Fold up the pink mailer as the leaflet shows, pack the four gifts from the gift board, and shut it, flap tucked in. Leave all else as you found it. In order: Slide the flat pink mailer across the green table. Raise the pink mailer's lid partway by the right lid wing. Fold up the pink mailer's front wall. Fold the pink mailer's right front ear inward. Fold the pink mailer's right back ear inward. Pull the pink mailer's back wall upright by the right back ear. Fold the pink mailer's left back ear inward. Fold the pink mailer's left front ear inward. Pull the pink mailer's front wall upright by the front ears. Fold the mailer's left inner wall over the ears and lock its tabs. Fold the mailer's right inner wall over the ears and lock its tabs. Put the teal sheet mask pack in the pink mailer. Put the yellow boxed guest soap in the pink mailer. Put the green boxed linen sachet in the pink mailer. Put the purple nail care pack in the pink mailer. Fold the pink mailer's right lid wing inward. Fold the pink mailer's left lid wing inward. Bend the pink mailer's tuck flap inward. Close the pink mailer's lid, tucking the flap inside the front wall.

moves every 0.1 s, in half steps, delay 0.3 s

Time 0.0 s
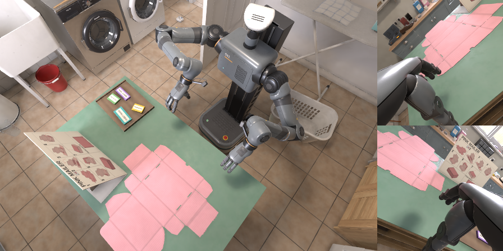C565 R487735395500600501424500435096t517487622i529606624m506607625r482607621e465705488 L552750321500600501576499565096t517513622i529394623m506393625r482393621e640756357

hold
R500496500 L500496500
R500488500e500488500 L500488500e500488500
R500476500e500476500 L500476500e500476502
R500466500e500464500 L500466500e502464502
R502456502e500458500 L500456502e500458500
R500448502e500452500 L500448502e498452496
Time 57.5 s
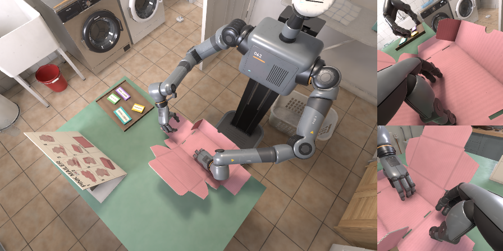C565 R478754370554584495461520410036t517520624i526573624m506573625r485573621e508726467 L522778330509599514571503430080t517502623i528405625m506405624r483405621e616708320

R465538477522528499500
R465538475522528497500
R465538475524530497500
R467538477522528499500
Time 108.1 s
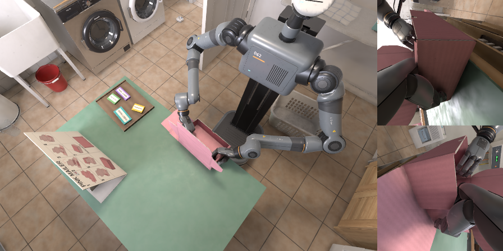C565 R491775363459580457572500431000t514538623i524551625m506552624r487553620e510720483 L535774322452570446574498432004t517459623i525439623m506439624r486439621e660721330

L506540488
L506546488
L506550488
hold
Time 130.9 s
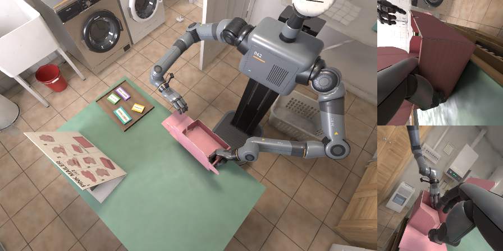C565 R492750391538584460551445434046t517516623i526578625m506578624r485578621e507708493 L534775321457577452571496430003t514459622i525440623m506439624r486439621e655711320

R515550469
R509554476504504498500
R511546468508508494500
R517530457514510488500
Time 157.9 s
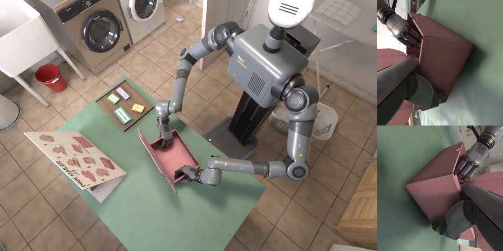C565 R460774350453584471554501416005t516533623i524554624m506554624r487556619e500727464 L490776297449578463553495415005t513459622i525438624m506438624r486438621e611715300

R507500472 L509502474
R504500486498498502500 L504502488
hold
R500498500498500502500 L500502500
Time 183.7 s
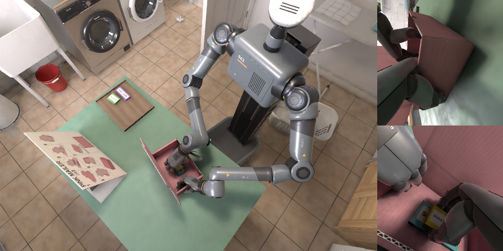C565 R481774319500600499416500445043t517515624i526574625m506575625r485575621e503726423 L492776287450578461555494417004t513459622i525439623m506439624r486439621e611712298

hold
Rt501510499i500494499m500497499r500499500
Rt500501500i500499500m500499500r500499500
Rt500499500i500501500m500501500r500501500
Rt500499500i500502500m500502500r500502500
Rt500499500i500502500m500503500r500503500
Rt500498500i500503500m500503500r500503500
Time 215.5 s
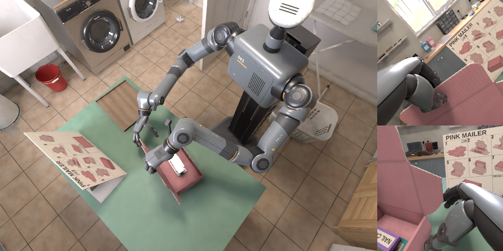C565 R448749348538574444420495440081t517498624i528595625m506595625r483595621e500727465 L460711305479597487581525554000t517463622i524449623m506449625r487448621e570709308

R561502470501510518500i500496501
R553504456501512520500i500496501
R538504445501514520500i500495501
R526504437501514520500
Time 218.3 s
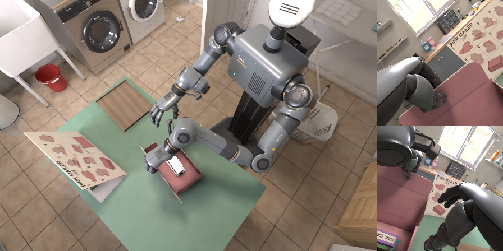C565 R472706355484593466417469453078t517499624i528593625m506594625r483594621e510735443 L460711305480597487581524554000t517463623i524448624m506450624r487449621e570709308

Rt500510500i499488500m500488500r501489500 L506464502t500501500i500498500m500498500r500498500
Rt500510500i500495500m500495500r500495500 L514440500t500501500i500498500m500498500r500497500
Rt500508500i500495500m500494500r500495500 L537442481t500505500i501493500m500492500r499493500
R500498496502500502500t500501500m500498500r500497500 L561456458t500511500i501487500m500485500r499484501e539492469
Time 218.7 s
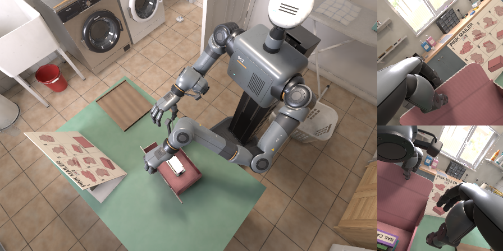C565 R472706355484593466417469453054t517510624i527580625m506581625r484581621e510735443 L460707305480597487581524554002t517466623i524447624m506448625r487448621e569707307

R495492472506498502500t500505499i499493499m500495499 L574478442t500516500i502483500m500482500r498481500
R488482444508496502500t500502500i500499500m500499500 L580498435502500500500t500518500i502481501m500481500r498480500
R481476421512494504500t500506499i500497499m500497499 L580518433510502502500t500519500i502481501m500482500
R479472409514494504500t500499500i500502500m500501500 L576532437518502505500t500519501i502481501m500481500r499486500
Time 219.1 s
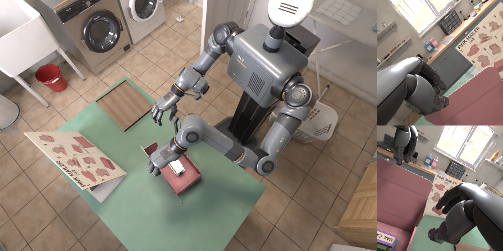C565 R471705352484593468418469452040t517518624i526573624m506575625r485576621e508734441 L474698296479597487581525554030t517478623i525432624m506431625r485431621e576706302

R479470407514494504500t500499500i500502500 L566544446526504507500t500516501i502483500m500482500r499484500
R481470407514492504500m500501500e452428432 L557550454532504509500t500510500r499485500
R481470405512492506500e448418442 L551554460534504511500t500504500
R481474407510494504500e464420439 L549556462534504511500
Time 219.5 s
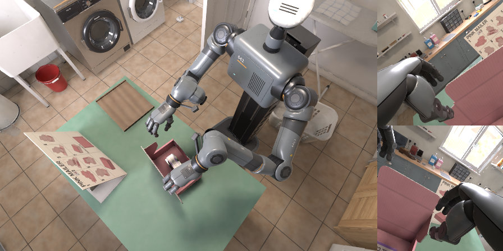C565 R467700335483596477420473446039t517519623i526574624m506575624r485576621e500723423 L488704285475597499581521555071t517498624i527411625m506411625r484414621e594714300

R491486406508496502500e478428445 L547556460534504511500
R505496410e483432455 L549556458534504511500
R510504428500498502500e487446470 L549556460534506511500
R510506450e491460480 L547558462534506511500
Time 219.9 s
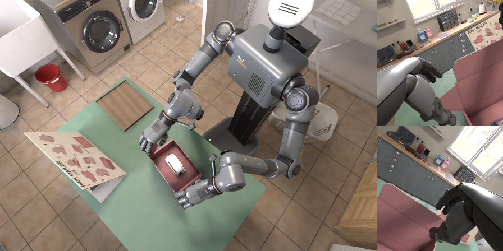C565 R463695315482597485424477440040t517519623i526575624m506575624r485576621e491706410 L498716277468591525581513557080t517502624i528406625m506405625r483405621e607721305

R505504474e496480490 L541566461532504511500
Re498496500 L529574459530502509500
R500502500498500500500 L501578464522502507500
L477580471510502504500
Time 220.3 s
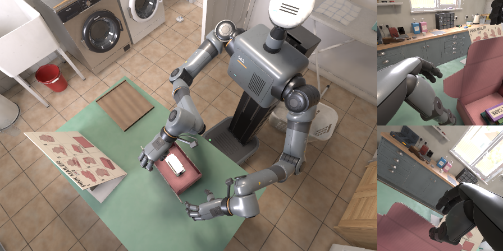C565 R465695303481597486424476439040t517519623i526575624m506575624r485576621e489697405 L508729269462579548582505556080t517502624i528406625m506405625r483405621e614725309

L469568479
L472548489
L484524495
hold
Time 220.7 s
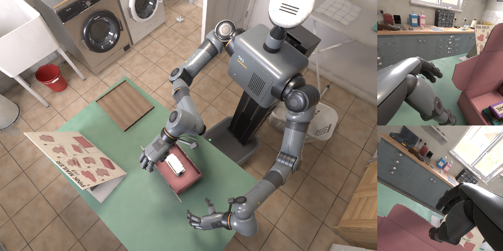C565 R465696302481597485424476440040t517519623i526575624m506575624r485576621e489697405 L505746263460572557583502556080t517502624i528406625m506405625r483405621e609726310

L500498500500498500500
hold
hold
hold
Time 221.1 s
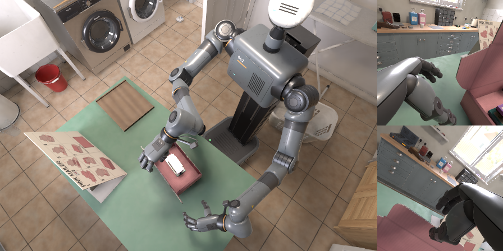C565 R465696303481597485424476440040t517519623i526575624m506575624r485576621e489697405 L504748262460572557583502556080t517502624i528406625m506405625r483405621e606726310

hold
R500498502
R502496504
hold
hold
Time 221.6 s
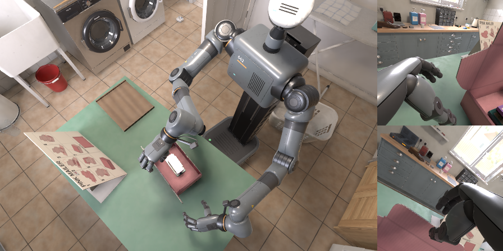C565 R465696303481597485424476440040t517519623i526575624m506575624r485576621e489697405 L504748262460572557583502556080t517502624i528406625m506405625r483405621e606726310

hold
R498518498t500505500i500496500m500495500r501494500
R498534498
R498540498t500505500i500496500r501494500
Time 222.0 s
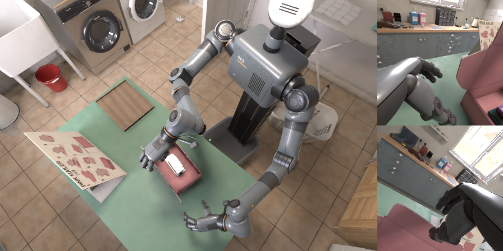C565 R465695303481597485424476440040t517519623i526575624m506575624r485576621e489697405 L504748262460572557583502556080t517502624i528406625m506405625r483405621e607726310

R496540498500502500500t500504500i500496500m500495500r501494500
R496540498t500504500i500496500r501494500
R498536498t500504500i500496500m500496500r501494500
R500522498t500504500i500496500m500495500r501494500
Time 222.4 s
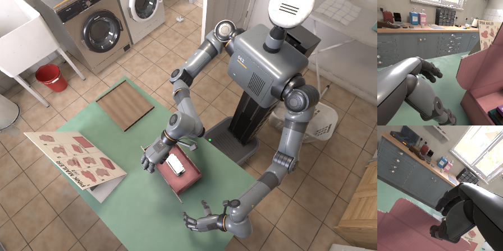C565 R464703302481597485424476440029t517524624i526570624m506570624r485569621e490701406 L504748262460572557583502556080t517502624i528406625m506405625r483405621e607726310

Rt500504500i500496500r501494500
Rt500504500i500496500m500495500r501494499
Rt500504500i500496500m500495500r501494499
Rt500504500i500496500m500495500r501494500
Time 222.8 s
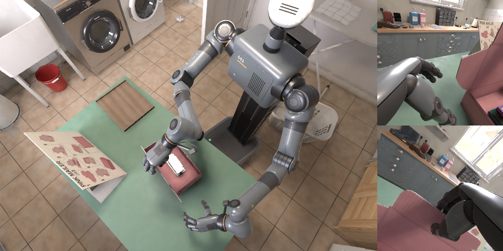C565 R464708302481597485424476440019t517529624i525565624m506564624r486561622e491703407 L504748262460572557583502556080t517502624i528406625m506405625r483405621e607726310

Rt500504500i500496500m500495500
Rt500505500i500496500m500495500r500496500
Rt500505500i500496500m500495500
Rt500505500i500495500m500495500
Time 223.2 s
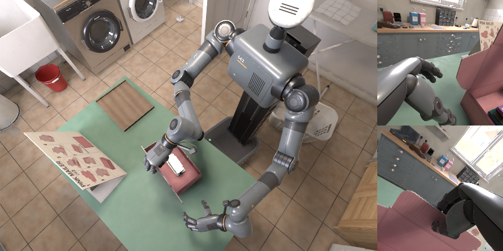C565 R464708302481597485424476440009t517533624i525561624m506558624r487554621e491703407 L504748262460572557583502556080t517502624i528406625m506405625r483405621e607726310

Rt500499500i500495500
Ri500495500m500499500
R498500500t500508498i500498499m500498499r500498499
R492504496t502521493i499493496m500495497r500497499
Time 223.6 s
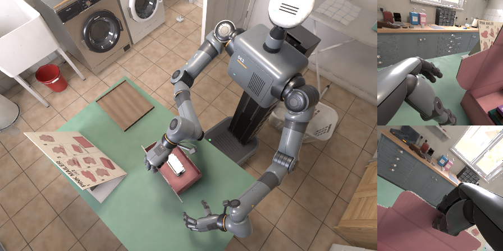C565 R464708302481597485424476440002t517535624i524555625m506553625r487553622e491703407 L504748262460572557583502556080t517502624i528406625m506405625r483405621e607726310

R488506490t503530488i499488494m500492496r500495498
R490510492t504531486i499485493m500490495r500494497
R494512496r501493497
R496516498t505529486
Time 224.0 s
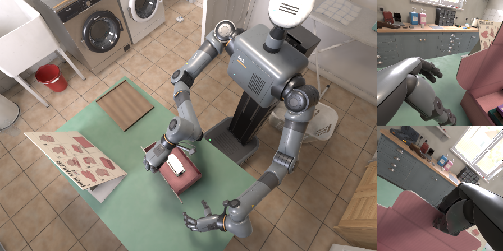C565 R462709301481597485424476440000t516539623i524553624m506553625r487553622e491702407 L504748262460572557583502556080t517502624i528406625m506405625r483405621e607726310

R496520498
hold
hold
L480510511
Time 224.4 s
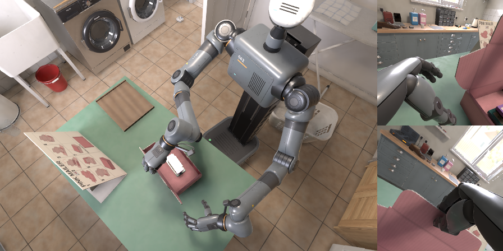C565 R462709300481597484424475440000t516540623i524553624m506553625r487554622e491702407 L504748263460572556583502556080t517502624i528406625m506405625r483405621e606726310

L463518527500502500500
L464514547
L478506561496498500500
L504502562490494502500
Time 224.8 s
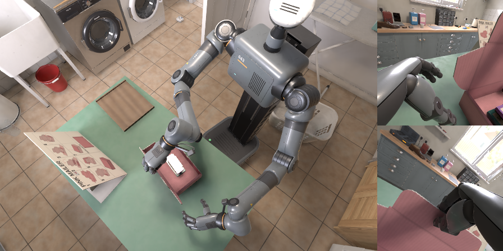C565 R462709300481597484424475440000t516540623i524553624m506553625r487554622e491702407 L500749266460572557583502556080t517502624i528406625m506405625r483405621e605727311

L526502557486492504500
L526504559484492505500
L512506564484492505500
L494506566482490507500
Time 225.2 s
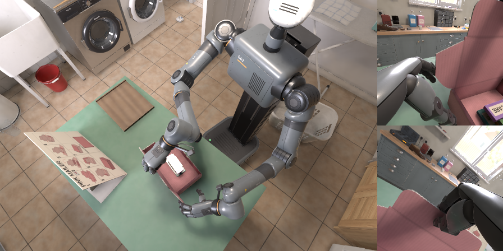C565 R462709300481597484424475440000t516540623i524553624m506553625r487554622e491702406 L502750279456576548580509559082t517502624i528403624m506405625r483405621e612733320

L478506563482488507500i500504501
L460508553482486507500
Rt505528487m500489494r501492496 L447508544482484507500
L439510530482482505500i500502500e462514547
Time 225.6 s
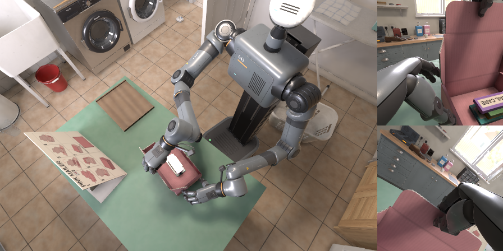C565 R462709300481597485424475440000t516540623i524553624m506553625r487554622e491702406 L501750291449579535574520564081t517502624i528404625m506405625r483405621e618739333

L435512518482482507500i500501500e463508525
L436514506482484507500e462504515
L448514500486486506500i500497500e466502513
L482508503e498500502
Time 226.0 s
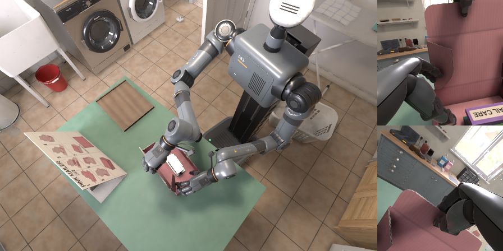C565 R462709300481597484424475440000t516540623i524553624m506553625r487554621e491702406 L488752297441579515563534570079t517502624i528409625m506405625r483405621e611743343

Rr500495497 L518506509i500496499e534498491
L534504511e544498495
L532502509i500497499e536500503
L516502503
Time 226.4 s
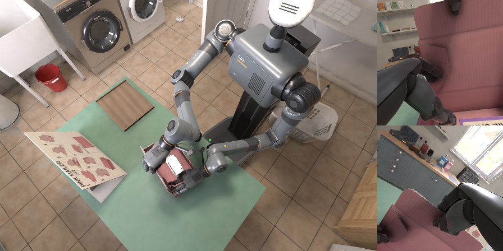C565 R462709301481597484424475440000t517540623i524553624m506553624r487552620e491702407 L486752298438578508558539572080t517502624i528407625m506405625r483405621e611743344

L502504500
Li500499500
hold
hold
